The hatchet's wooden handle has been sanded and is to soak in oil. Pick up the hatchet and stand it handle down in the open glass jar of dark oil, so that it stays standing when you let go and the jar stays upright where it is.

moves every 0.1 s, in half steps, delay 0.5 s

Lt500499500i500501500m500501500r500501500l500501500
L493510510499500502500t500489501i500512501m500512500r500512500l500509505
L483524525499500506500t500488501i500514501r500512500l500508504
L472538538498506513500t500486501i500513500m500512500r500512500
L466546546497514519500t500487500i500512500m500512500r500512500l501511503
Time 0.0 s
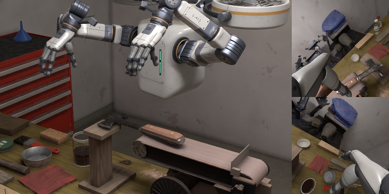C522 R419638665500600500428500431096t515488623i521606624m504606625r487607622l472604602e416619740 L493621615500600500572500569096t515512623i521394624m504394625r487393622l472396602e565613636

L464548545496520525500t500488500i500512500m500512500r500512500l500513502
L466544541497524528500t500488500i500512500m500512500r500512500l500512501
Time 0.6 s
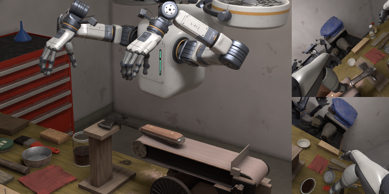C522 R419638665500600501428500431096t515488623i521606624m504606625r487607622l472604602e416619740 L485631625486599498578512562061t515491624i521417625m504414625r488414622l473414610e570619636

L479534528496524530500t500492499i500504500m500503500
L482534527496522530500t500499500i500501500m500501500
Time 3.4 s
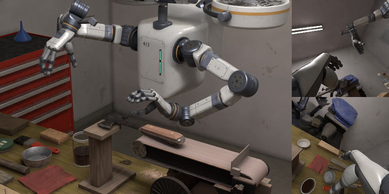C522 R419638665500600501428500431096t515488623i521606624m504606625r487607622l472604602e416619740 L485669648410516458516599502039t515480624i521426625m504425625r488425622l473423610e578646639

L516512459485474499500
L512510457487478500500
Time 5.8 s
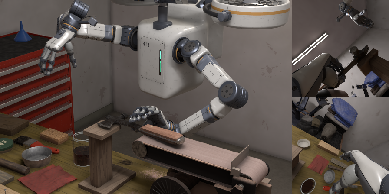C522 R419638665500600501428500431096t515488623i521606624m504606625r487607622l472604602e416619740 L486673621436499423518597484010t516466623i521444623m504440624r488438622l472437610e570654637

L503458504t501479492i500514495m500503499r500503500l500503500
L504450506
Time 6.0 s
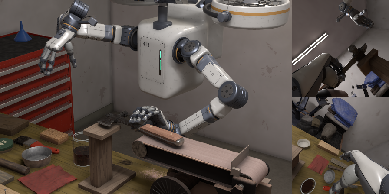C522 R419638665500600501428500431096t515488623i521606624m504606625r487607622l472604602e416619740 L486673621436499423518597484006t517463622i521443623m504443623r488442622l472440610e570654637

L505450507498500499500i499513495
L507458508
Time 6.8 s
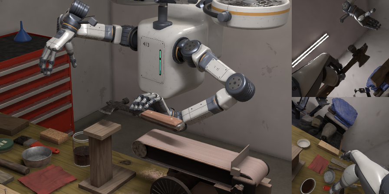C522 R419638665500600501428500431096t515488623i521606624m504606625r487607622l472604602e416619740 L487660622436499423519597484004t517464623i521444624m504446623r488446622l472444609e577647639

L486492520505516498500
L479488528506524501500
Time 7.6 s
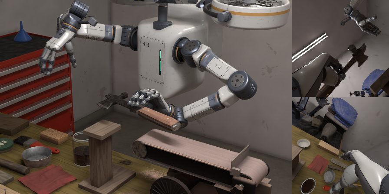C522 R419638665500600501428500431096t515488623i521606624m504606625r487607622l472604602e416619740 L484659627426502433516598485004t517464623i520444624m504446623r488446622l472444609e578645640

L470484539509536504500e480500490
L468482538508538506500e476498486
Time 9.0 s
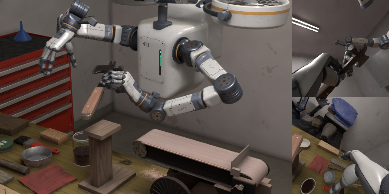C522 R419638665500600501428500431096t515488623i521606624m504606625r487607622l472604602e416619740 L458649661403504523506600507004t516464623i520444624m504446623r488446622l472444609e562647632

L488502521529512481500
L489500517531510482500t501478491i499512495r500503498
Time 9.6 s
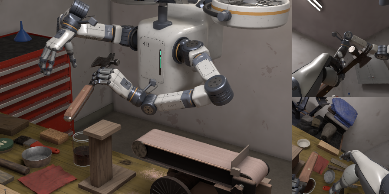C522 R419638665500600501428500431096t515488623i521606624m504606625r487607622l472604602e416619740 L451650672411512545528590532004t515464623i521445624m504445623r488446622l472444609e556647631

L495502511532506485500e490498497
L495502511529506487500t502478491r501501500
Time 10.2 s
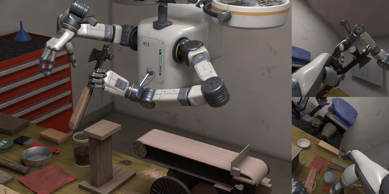C522 R419638665500600501428500431096t515488623i521606624m504606625r487607622l472604602e416619740 L448651677419510557549565558004t515464623i522445624m504445623r487447621l472444609e553648631

L501498503
L502498501500500500500
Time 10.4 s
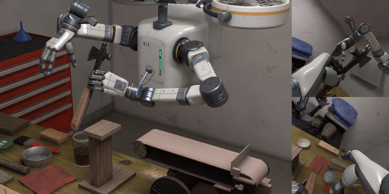C522 R419638665500600501428500431096t515488623i521606624m504606625r487607622l472604602e416619740 L448652678420507560553556564004t515464623i522445624m504445623r488446621l472444609e552648630

Lt503478491
L502500501
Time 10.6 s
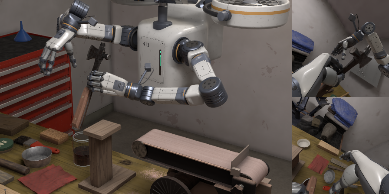C522 R419638665500600501428500431096t515488623i521606624m504606625r487607622l472604602e416619740 L447652679421505561556549567004t515464623i522445624m504445623r488446621l472444609e552649630

L507506504
L513516509501500498500
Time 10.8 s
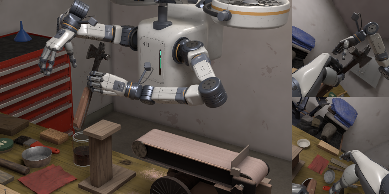C522 R419638665500600501428500431096t515488623i521606624m504606625r487607622l472604602e416619740 L447652679421505562556547568004t515464623i522445624m504445623r488446621l472444609e551649630

L517522511502502496500
L517524511502502496500t504478491m500504498
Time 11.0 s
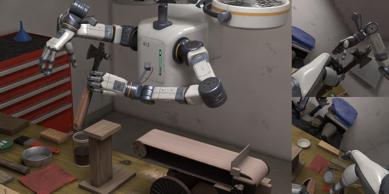C522 R419638665500600501428500431096t515488623i521606624m504606625r487607622l472604602e416619740 L447652679421505562556547568004t515464623i522445624m504445623r488446621l472444609e552649630

L510526507502502496500
L501530503502502496500
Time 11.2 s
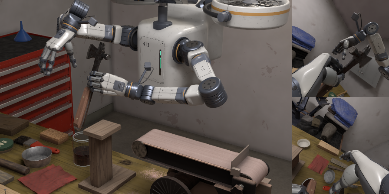C522 R419638665500600501428500431096t515488623i521606624m504606625r487607622l472604602e416619740 L448652679421505562556547568004t515464623i522445624m504445623r488446621l472444609e552649631

L491534496500502496500
L485540490501500494500
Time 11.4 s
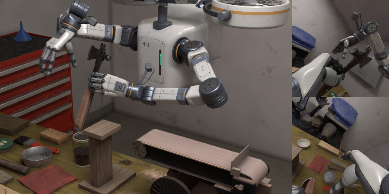C522 R419638665500600501428500431096t515488623i521606624m504606625r487607622l472604602e416619740 L449654680422505562557546568004t515464623i522445624m504445623r488446621l472444609e553650631

L486548488e482510500
L487554489501502498500
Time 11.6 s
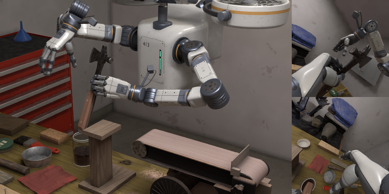C522 R419638665500600501428500431096t515488623i521606624m504606625r487607622l472604602e416619740 L451657681422506562558545568004t515464623i522445624m504445623r488446621l472444609e554651631

L489556490
L491554491500500500500
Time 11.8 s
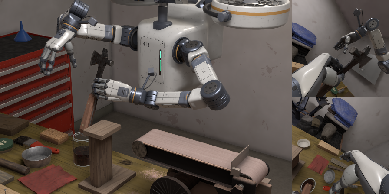C522 R419638665500600501428500431096t515488623i521606624m504606625r487607622l472604602e416619740 L451661681423507563559544568004t515464623i522445624m504445623r488446621l472444609e553653632

L495546493497498501500
L496538496t505478491i498513494r500501500
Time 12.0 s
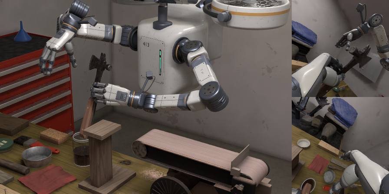C522 R419638665500600501428500431096t515488623i521606624m504606625r487607622l472604602e416619740 L449666680423508563560542568004t515464623i522445624m504445623r488446621l472444609e551654632

L496530496
L497524496
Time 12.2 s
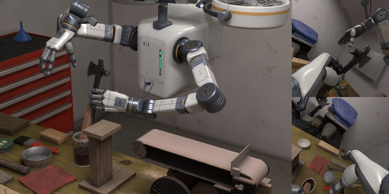C522 R419638665500600501428500431096t515488623i521606624m504606625r487607622l472604602e416619740 L448672679424508564561542567004t515464623i522445624m504445623r488446621l472444609e549656632

L497516496499500502500
L498512499
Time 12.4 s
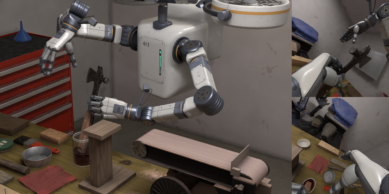C522 R419638665500600501428500431096t515488623i521606624m504606625r487607622l472604602e416619740 L447679678423509564561542567004t515464623i522445624m504445623r488446621l472444609e548659633

hold
hold
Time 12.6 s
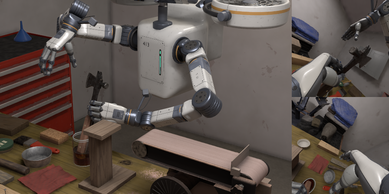C522 R419638665500600501428500431096t515488623i521606624m504606625r487607622l472604602e416619740 L446682678423509563560543567004t515464623i520445624m504445623r488446622l472444609e547661634

hold
L500500500t503488496i500507497m501502499
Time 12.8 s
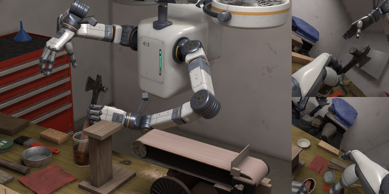C522 R419638665500600501428500431096t515488623i521606624m504606625r487607622l472604602e416619740 L446684677423509563560543567004t515464623i520445624m504445623r488446622l472444609e546662634

Lt499500500i500501500m500501500r500501500
Lt500502500i500498500m500498500r500498500l500498500
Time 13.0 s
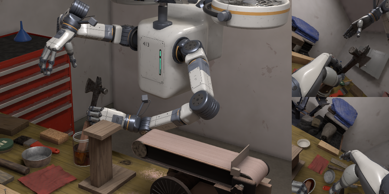C522 R419638665500600501428500431096t515488623i521606624m504606625r487607622l472604602e416619740 L446686677423508564560544567004t515464623i519445624m504445623r488446622l472444609e545662634

Lt501503500i500495500m499495500r500495500l500495500
Lt501509500i500487501m500488501r500483500l499486500
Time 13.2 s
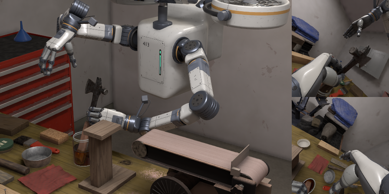C522 R419638665500600501428500431096t515488623i521606624m504606625r487607622l472604602e416619740 L446686677423508564560544567004t515464623i519445624m504445623r488446622l472444609e545662634

Lt501510500i501489501m500488501r500485500l498487500
Lt500507501i501492501m500491502r500491500l500490500
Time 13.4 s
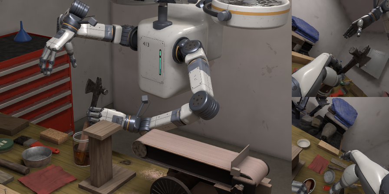C522 R419638665500600501428500431096t515488623i521606624m504606625r487607622l472604602e416619740 L446686677423508563560544567005t515465623i519444624m504445623r488446622l472444609e545662634

Lm500496501r500497500l501495500
hold
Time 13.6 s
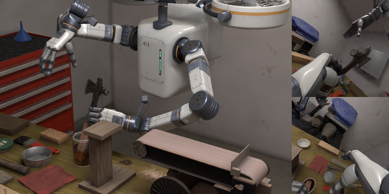C522 R419638665500600501428500431096t515488623i521606624m504606625r487607622l472604602e416619740 L446686677423508563560544567008t514467624i519443624m504444623r488445622l472443609e545662634

Li501499500
L507500495t500511500i501489500m501489500r500489500l500489500
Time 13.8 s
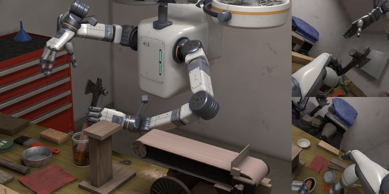C522 R419638665500600501428500431096t515488623i521606624m504606625r487607622l472604602e416619740 L446686677423508563560544567021t515472624i519436625m503437624r488435622l472435609e545662634

L516498486t500523500i500477500m501478500r500482500l500481499
L529496478t500530499i500468499m500470500r500469500l499475495
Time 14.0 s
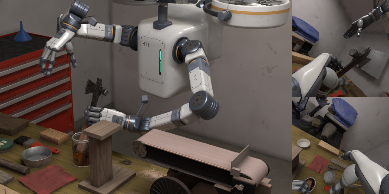C522 R419638665500600501428500431096t515488623i521606624m504606625r487607622l472604602e416619740 L446686677423508563560544567030t515476624i520431625m503431625r488430622l471429609e545662634

L538496474t500525498i500475499m500476500r500475500l501481494e534478495
L548496470m500485499r500484499e540472495
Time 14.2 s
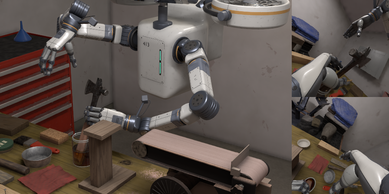C522 R419638665500600501428500431096t515488623i521606624m504606625r487607622l472604602e416619740 L446686677423508563560544567031t515477624i520431625m503430625r488430622l472428609e545662634

L557494470m500493500r500494499l500494497
L563496473
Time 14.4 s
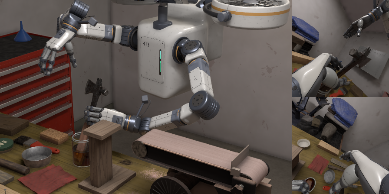C522 R419638665500600501428500431096t515488623i521606624m504606625r487607622l472604602e416619740 L447686677423508563560544567043t515482625i521424625m504424625r488423622l472421609e547661634

L560496478m500499500
L551496483
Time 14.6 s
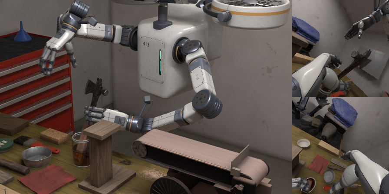C522 R419638665500600501428500431096t515488623i521606624m504606625r487607622l472604602e416619740 L450685674423508563560544567085t515502625i521402625m504404626r488403623l471404606e551659633

L542496487
L529498492
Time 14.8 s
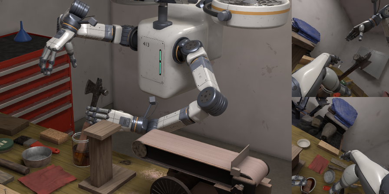C522 R419638665500600501428500431096t515488623i521606624m504606625r487607622l472604602e416619740 L456685671423509563560544567096t515511623i521394624m504395625r488395622l472398603e557656633

L513498497
hold
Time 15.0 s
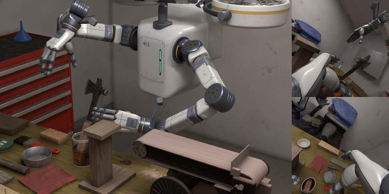C522 R419638665500600501428500431096t515488623i521606624m504606625r487607622l472604602e416619740 L463684668423508563560544567096t515512623i521394624m504393626r488393622l472396602e563653634

L500500500
hold
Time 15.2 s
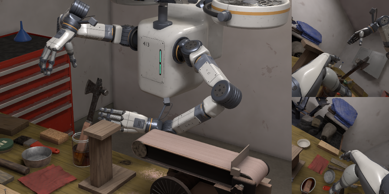C522 R419638665500600501428500431096t515488623i521606624m504606625r487607622l472604602e416619740 L468684666423508563560544567096t515512623i521394624m504394625r488393622l472395602e567651635

hold
hold
